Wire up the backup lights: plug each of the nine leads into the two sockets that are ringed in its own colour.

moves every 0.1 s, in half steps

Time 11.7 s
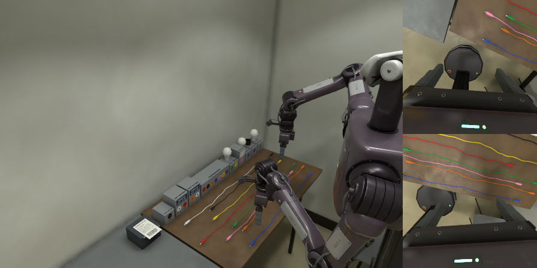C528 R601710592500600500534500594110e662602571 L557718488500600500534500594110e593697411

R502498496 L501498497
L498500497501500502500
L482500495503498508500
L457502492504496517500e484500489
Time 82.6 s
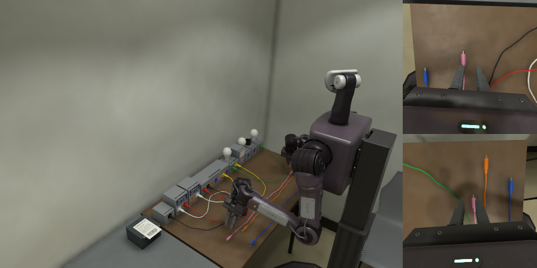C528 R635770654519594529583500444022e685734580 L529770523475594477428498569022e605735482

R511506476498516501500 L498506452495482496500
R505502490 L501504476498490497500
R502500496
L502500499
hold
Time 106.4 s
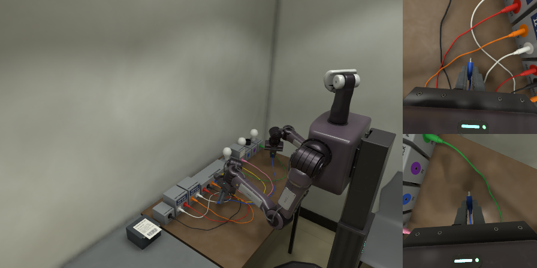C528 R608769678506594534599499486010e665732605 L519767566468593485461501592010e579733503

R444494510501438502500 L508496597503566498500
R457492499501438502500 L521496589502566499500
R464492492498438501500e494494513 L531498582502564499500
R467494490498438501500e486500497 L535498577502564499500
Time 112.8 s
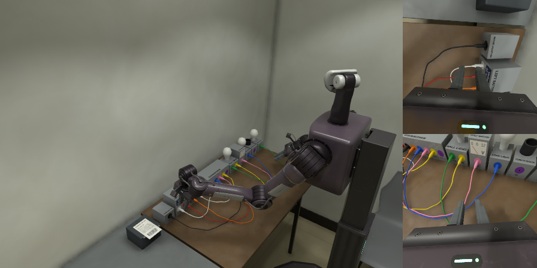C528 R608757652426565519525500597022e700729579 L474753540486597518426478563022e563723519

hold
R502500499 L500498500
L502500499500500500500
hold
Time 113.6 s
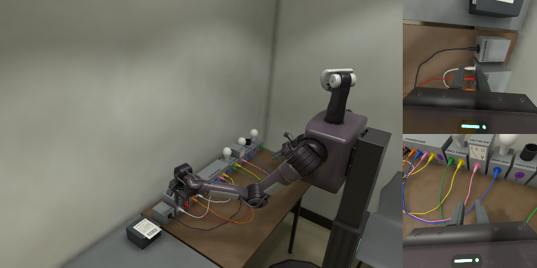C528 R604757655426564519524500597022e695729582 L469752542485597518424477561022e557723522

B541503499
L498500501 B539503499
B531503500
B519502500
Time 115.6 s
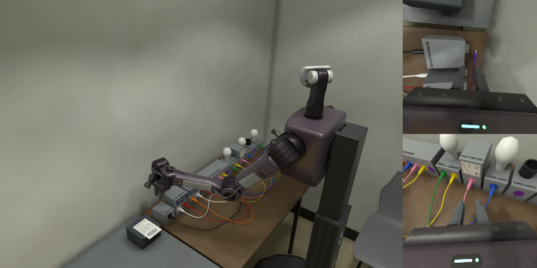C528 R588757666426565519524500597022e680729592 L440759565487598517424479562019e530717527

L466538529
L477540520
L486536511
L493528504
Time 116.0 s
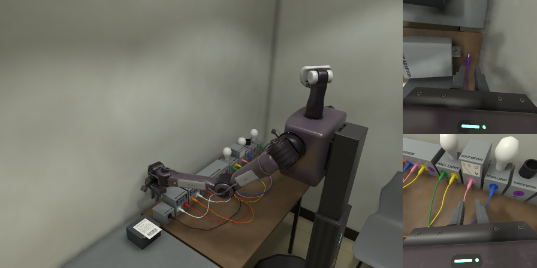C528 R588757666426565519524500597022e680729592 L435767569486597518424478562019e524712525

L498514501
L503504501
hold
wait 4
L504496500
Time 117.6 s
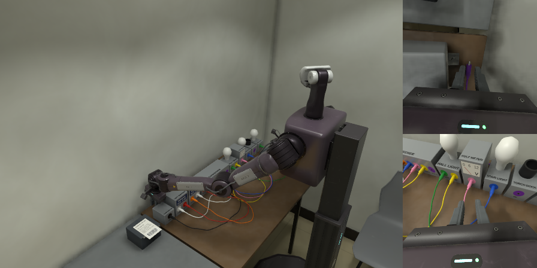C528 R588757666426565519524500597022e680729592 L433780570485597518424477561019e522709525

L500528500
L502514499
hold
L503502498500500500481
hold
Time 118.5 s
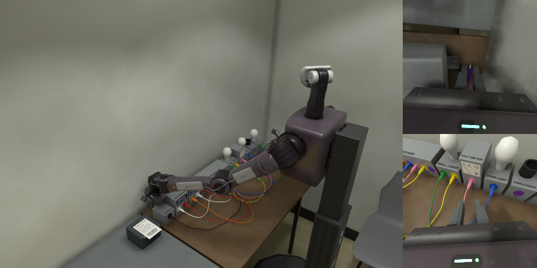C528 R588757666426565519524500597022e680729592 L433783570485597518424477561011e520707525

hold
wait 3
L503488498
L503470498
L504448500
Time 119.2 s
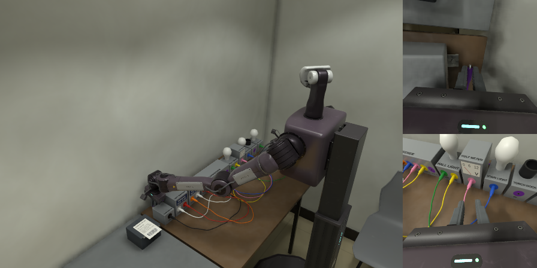C528 R588757666426565519524500597022e680729592 L433779570486597518424478561011e521709525

L504428500503500501500e505506497
L506410501503500505500e511512498
L507394500505502511500e520518506
L512384507507504519500
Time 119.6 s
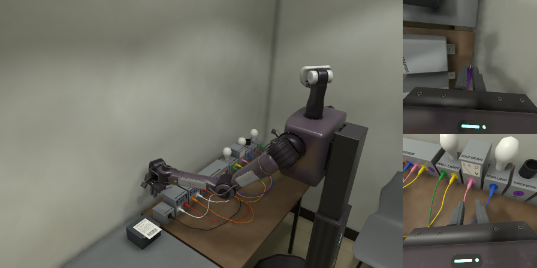C528 R588757666426565519524500597022e680729592 L434758570479595521426470561011e525713525

L515378512510506527500
L518376517509506530500
L520374523509506532500
L524374530507508536500
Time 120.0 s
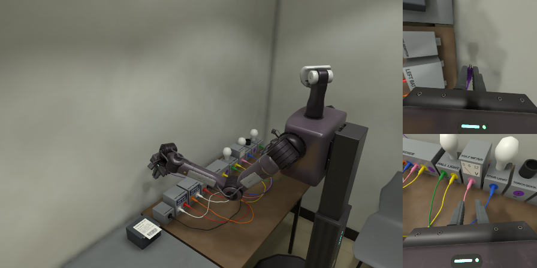C528 R588757666426565519524500597022e680729592 L438731575458586529439450561011e533718530

L531376537503508538500
L535374544504508540500
L540376551505508542500
L542374551507508541500
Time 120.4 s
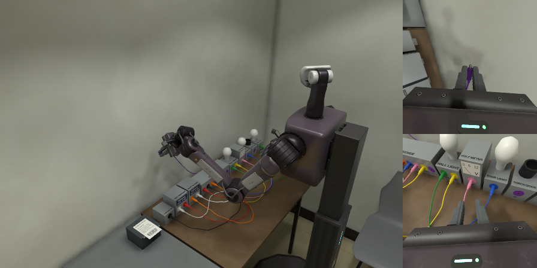C528 R588757666426565519524500597022e680729592 L446703585436568535461432562011e536721528

L543376553508508538500e467486471
L542376551507508536500e455474479
L541376550506508532500e455466493
L542376551508510531500e457460504
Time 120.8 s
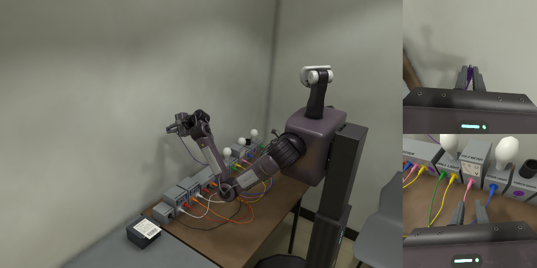C528 R588757666426565519524500597022e680729592 L455675597423547542484421560011e528716524

L544374555508512531500e453452509
L547376555509514530500
L546376554511514528500
L541380550512514526500
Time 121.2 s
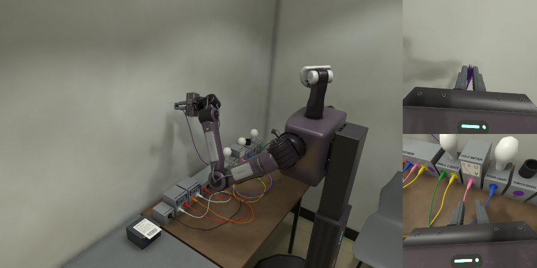C528 R588757666426565519524500597022e680729592 L465648610419526552508416554011e519705527

L536384541511512521500
L529392531509510518500
L522400524508508516500
L517410515507506515500e479444516
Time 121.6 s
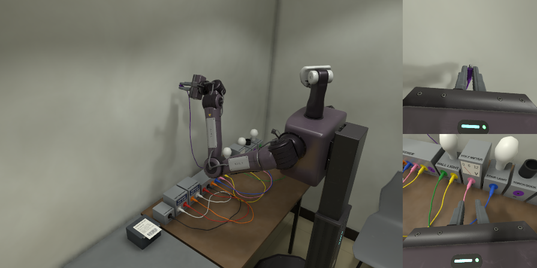C528 R588757666426565519524500597022e680729592 L471625617420512559523415548011e514693534

L514420510506504513500e481446512
L512428507505504511500e490454514
L513434509505504508500e493458514
L510438508505504508500
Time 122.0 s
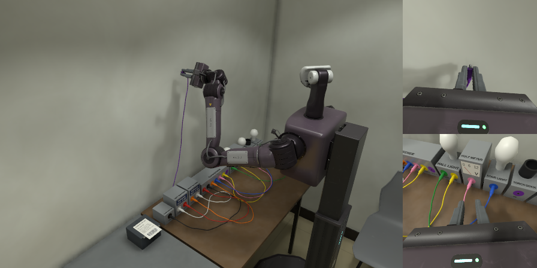C528 R588757666426565519524500597022e680729592 L473610620421503562531416544011e511682538

L509440506504504509500
L509440504503502508500
L509440504504502507500
L509438504505502508500
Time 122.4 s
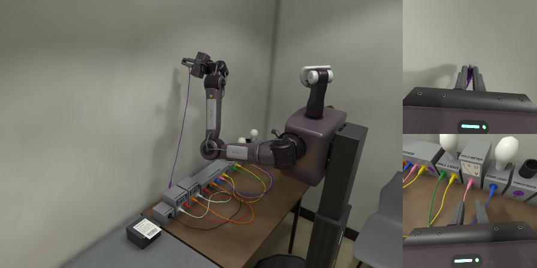C528 R588757666426565519524500597022e680729592 L475597621423497563537416541011e510674541

L508436505504502509500
L506432501504504509500
L507432500504504509500e496452500
L506434498504502509500
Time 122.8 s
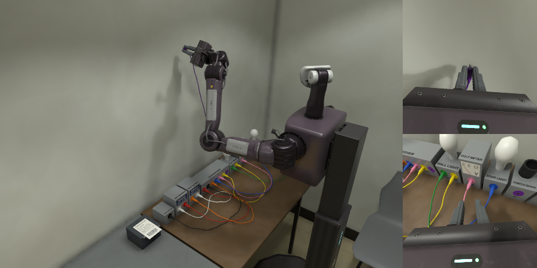C528 R588757666426565519524500597022e680729592 L476582623424490565543418538011e510663542

L503440498504502509500
L503452498503502508500
L502464496
L502480496501500502500
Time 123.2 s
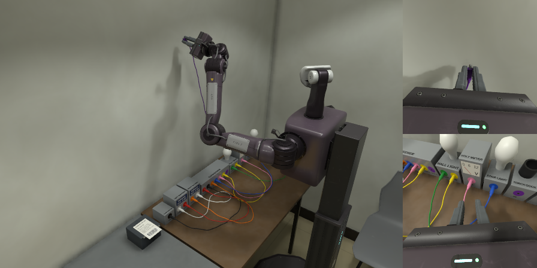C528 R588757666426565519524500597022e680729592 L477572623426486565547420537011e510656542

L502494496501500502500
hold
L500500496
hold
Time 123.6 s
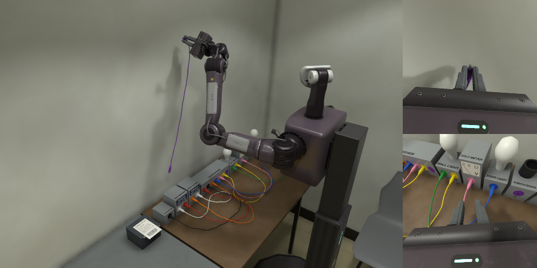C528 R588757666426565519524500597022e680729592 L476572623426485565548420536011e510656542

hold
L501498494
hold
L501500494
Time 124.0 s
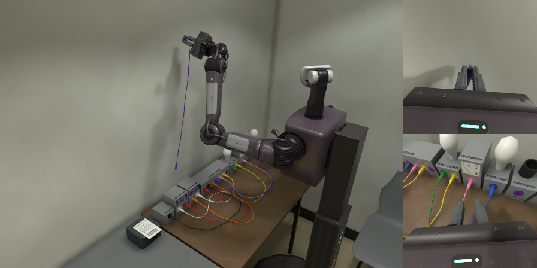C528 R588757666426565519524500597022e680729592 L476572623426485565548420536011e510656542

hold
hold
hold
hold
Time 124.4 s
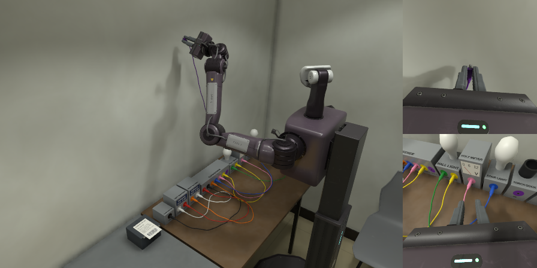C528 R588757666426565519524500597022e680729592 L476573623426485565548420536011e510656542

hold
hold
hold
hold
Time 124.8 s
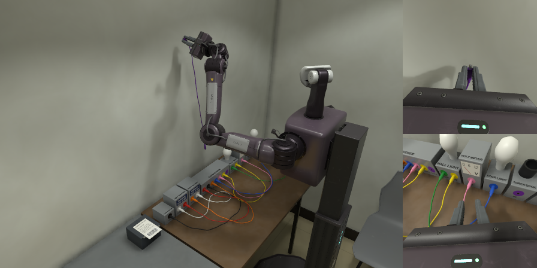C528 R588757666426565519524500597022e680729592 L476573623426485565548420536011e510656542

hold
hold
hold
hold
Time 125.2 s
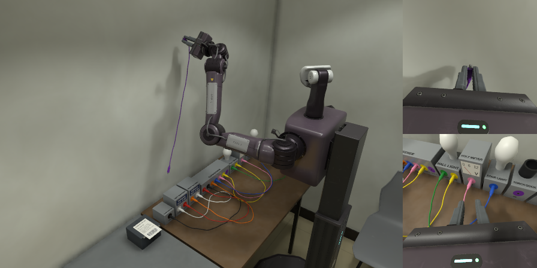C528 R588757666426565519524500597022e680729592 L476573623426485565548420536011e510656542

hold
hold
hold
hold
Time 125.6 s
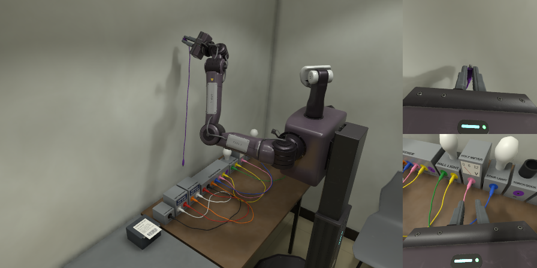C528 R588757666426565519524500597022e680729592 L476573623426485565548420536011e510656542

hold
hold
hold
hold
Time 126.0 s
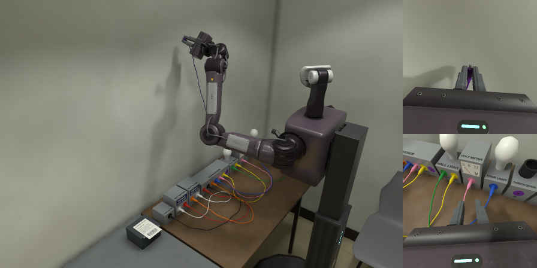C528 R588757666426565519524500597022e680729592 L476573623426485565548420536011e510656542

hold
hold
hold
hold
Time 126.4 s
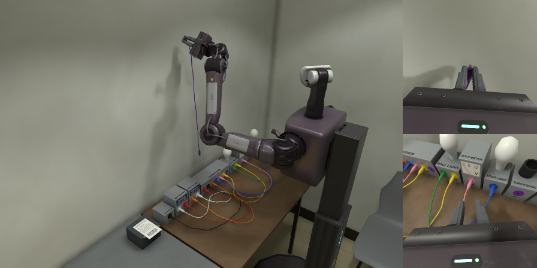C528 R588757666426565519524500597022e680729592 L476573623426485565548420536011e510656542

hold
hold
hold
hold
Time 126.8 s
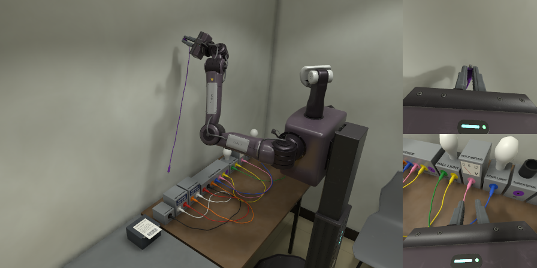C528 R588757666426565519524500597022e680729592 L476573623426485565548420536011e510656542

hold
hold
hold
hold
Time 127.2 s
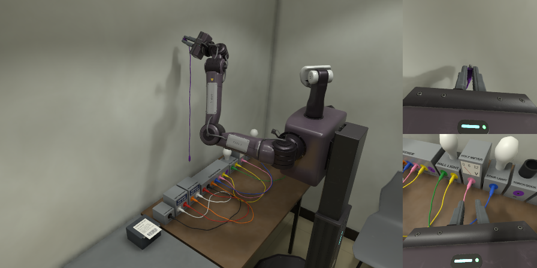C528 R588757666426565519524500597022e680729592 L476573623426485565548420536011e510656542

hold
hold
hold
hold
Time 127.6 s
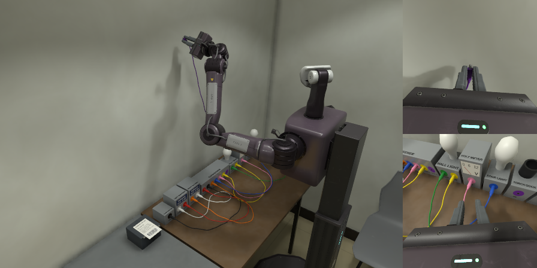C528 R588757666426565519524500597022e680729592 L476573623426485565548420536011e510656542

hold
hold
hold
hold
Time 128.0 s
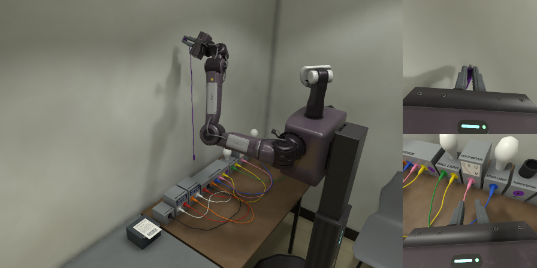C528 R588757666426565519524500597022e680729592 L476573623426485565548420536011e510656542

hold
hold
hold
hold
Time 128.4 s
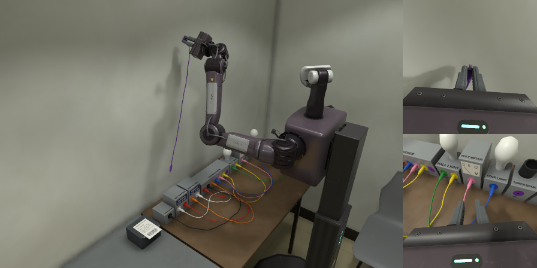C528 R588757666426565519524500597022e680729592 L476573623426485565548420536011e510656542

hold
hold
hold
hold
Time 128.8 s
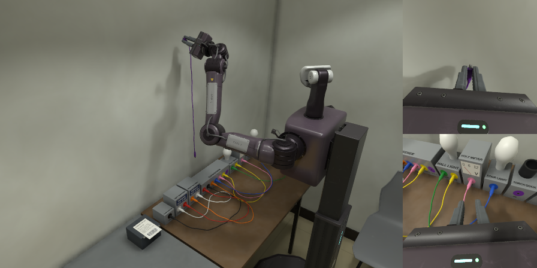C528 R588757666426565519524500597022e680729592 L476573623426485565548420536011e510656542

hold
hold
hold
B498500500
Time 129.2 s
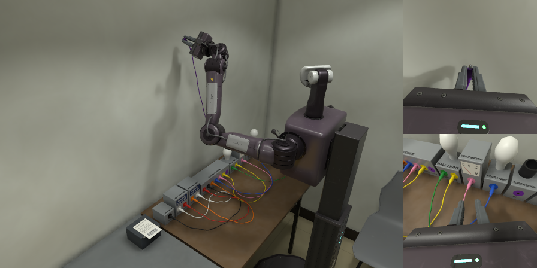C528 R588757666426565519524500597022e680729592 L476573623426485565548420536011e510656542

B489500500
B475499501
B460498501
B450498501
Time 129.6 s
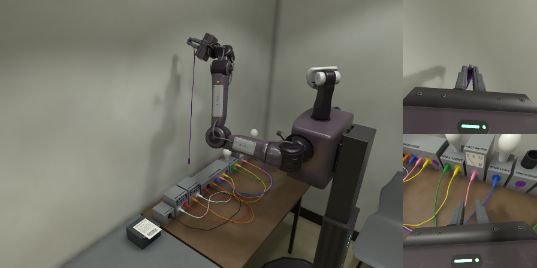C528 R598758658426565518524500597022e688728586 L485573615426486565548420537011e518656536

B445498501
B446498501
B453498501
B465498500
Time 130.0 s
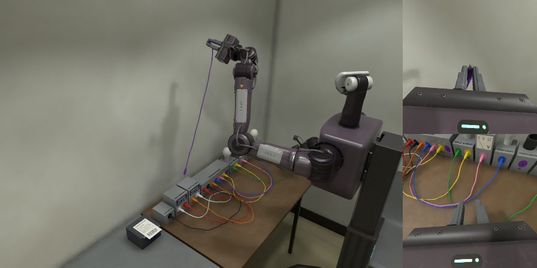C528 R617757644426564518524500597022e706729572 L506572599425485565548420536011e537656521

B479499500
hold
hold
hold
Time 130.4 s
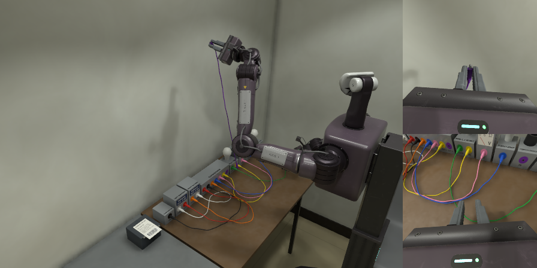C528 R618758643426565518524500597022e711729569 L506573599425486565547420537011e541656518

hold
hold
hold
hold
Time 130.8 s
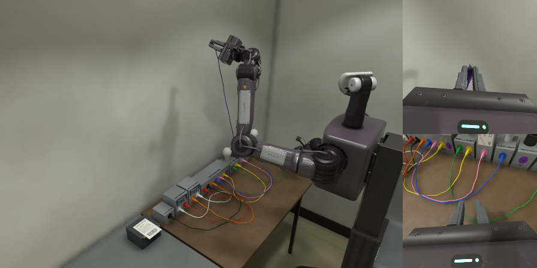C528 R619757642426565518524500597022e711728569 L508572598425485565548420537011e541656518

hold
hold
hold
hold
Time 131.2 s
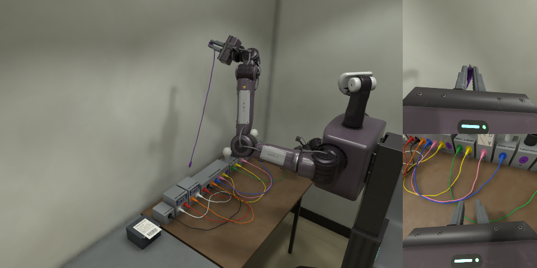C528 R619757642426565518524500597022e711729569 L507573599425485565548420537011e541656518

hold
hold
hold
hold
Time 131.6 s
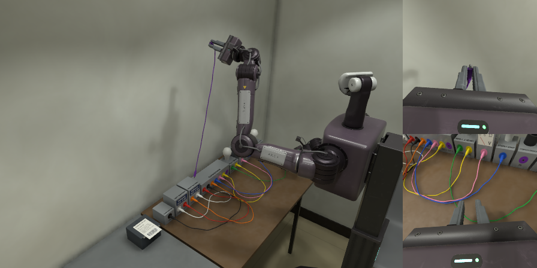C528 R619757642426565518524500597022e711729569 L507573599425485565548420537011e541656518

hold
hold
hold
hold
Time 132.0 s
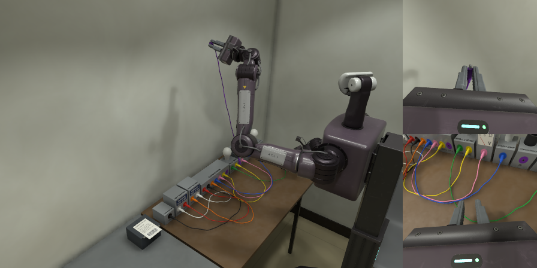C528 R619757642426565518524500597022e711729569 L507573599425485565548420537011e541656518

hold
hold
hold
hold
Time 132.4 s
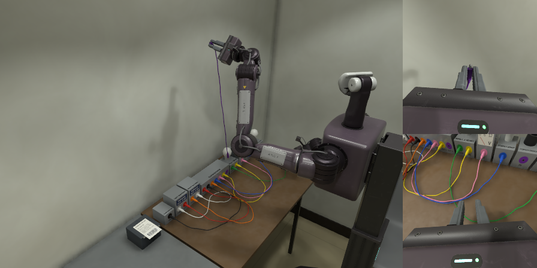C528 R619757642426565518524500597022e711729569 L507573599425485565548420537011e541656518

hold
hold
hold
hold
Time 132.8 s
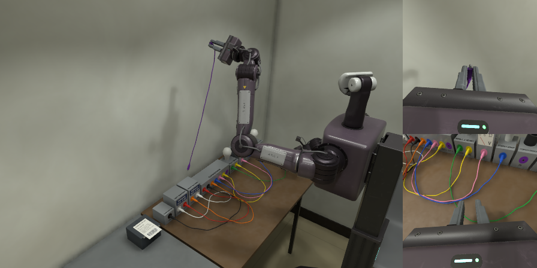C528 R619757642426565518524500597022e711729569 L507573599425485565548420537011e541656518

hold
hold
hold
hold
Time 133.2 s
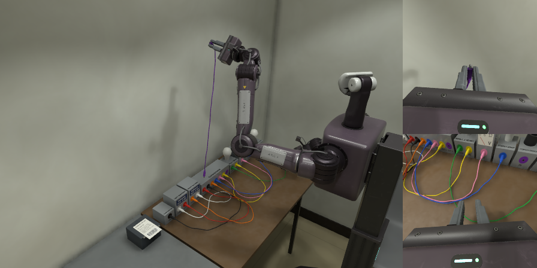C528 R619757642426565518524500597022e711729569 L507573599425485565548420537011e541656518

hold
hold
hold
hold
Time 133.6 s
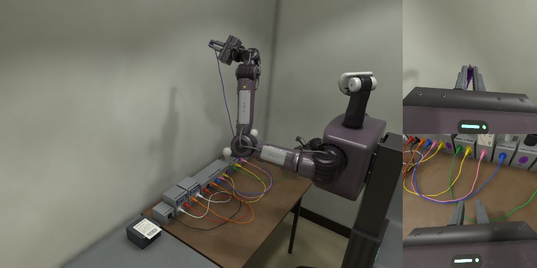C528 R619757642426565518524500597022e711729569 L507573599425485565548420537011e541656518

hold
hold
hold
hold
